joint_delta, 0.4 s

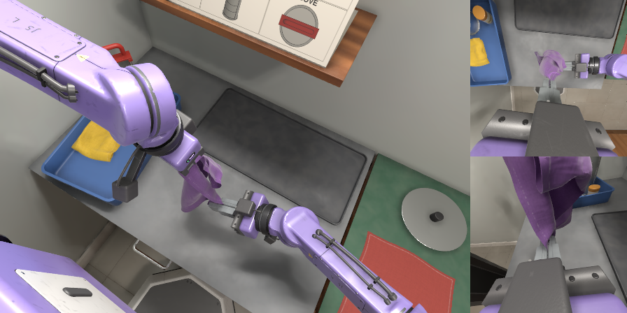R joints 64 40 77 102 -26 -32 -88, 378 48 129, -16 90 -40, 98 18 0, 5. L joints 132 44 68 134 -48 -88 106, 360 99 346, 19 -3 -98, -7 -100 2, 2. Torso joints 835. Base. Camera 219 -79 798, 40 22 -89, 55 -84 4

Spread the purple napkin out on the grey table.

R639537418528461472611498 L468525489463486521450498 B500500500
